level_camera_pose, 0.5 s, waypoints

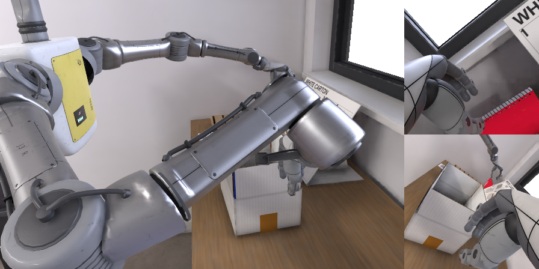R 153 342 535, 2 97 26, 8 -26 96, 29, tips 15 28 134, 25 74 135, 7 74 136, -11 74 131. L 363 369 1393, 32 95 1, -95 32 -3, 38, tips 14 -24 134, 25 -78 135, 6 -77 135, -11 -78 131. Base. Camera 1365, -3 38 92, 100 9 0
R538586384502597526508474596029t500500500i500500500m500500500r500500500 L591592598532595501405532497038t500500500i500500500m500500500r500500500 B500500500

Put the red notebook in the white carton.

R538586384502597526508474596030 L591602598532595501405532497023t502493500i500508500m500510500r500508500
